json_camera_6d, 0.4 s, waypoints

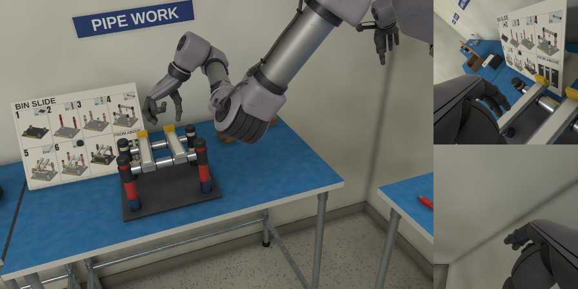R 610 -327 1293, 29 82 49, 31 -56 76, 96, tips 15 -12 123, 26 105 124, 5 106 125, -16 106 122, -40 102 103. L -149 -78 1034, 10 89 44, 100 -8 -6, 53, tips 15 -13 125, 24 -81 126, 5 -80 125, -11 -40 66, -27 -38 60. Base. Camera 1558, -9 -85 -53
{"right": {"position": [0.610, -0.327, 1.293], "rotation": [-0.903, 0.071, 0.423, 0.313, -0.563, 0.765], "gripper": 0.096, "thumb": [0.015, -0.012, 0.123], "index": [0.026, 0.105, 0.124], "middle": [0.005, 0.106, 0.125], "ring": [-0.016, 0.106, 0.122], "little": [-0.040, 0.102, 0.103]}, "left": {"position": [-0.149, -0.078, 1.034], "rotation": [0.016, -0.441, 0.897, 0.995, -0.080, -0.057], "gripper": 0.053, "thumb": [0.015, -0.013, 0.125], "index": [0.024, -0.081, 0.126], "middle": [0.005, -0.080, 0.125], "ring": [-0.011, -0.040, 0.066], "little": [-0.027, -0.038, 0.060]}, "base": [0.000, 0.000, 0.000]}

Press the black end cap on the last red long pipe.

{"right": {"position": [0.610, -0.327, 1.294], "rotation": [-0.904, 0.071, 0.422, 0.314, -0.562, 0.765], "gripper": 0.096, "thumb": [0.015, -0.012, 0.123], "index": [0.026, 0.105, 0.124], "middle": [0.005, 0.106, 0.125], "ring": [-0.016, 0.106, 0.122], "little": [-0.040, 0.102, 0.103]}, "left": {"position": [-0.139, -0.050, 1.066], "rotation": [-0.214, -0.311, 0.926, 0.969, -0.191, 0.160], "gripper": 0.050, "thumb": [0.015, -0.013, 0.125], "index": [0.024, -0.080, 0.126], "middle": [0.005, -0.079, 0.125], "ring": [-0.011, -0.040, 0.067], "little": [-0.027, -0.038, 0.060]}, "base": [0.000, 0.000, 0.000]}
